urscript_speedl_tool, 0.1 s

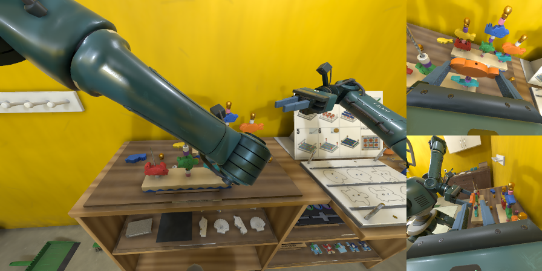R 246 138 405, -97 15 -19, -20 0 98, 27. L 54 237 332, -1 51 86, 100 -7 6, 102. Base. Camera 410, 0 52 86, 100 0 0

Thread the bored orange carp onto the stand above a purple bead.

speedl(in_tool([0.000, 0.000, 0.000, 0.00, 0.00, 0.00]), a=5) # right
rq_move(192) # right
speedl(in_tool([-0.072, -0.004, 0.037, 0.00, 0.00, 0.00]), a=5) # left
rq_move(25) # left
set_base([0.000, 0.000, 0.00])
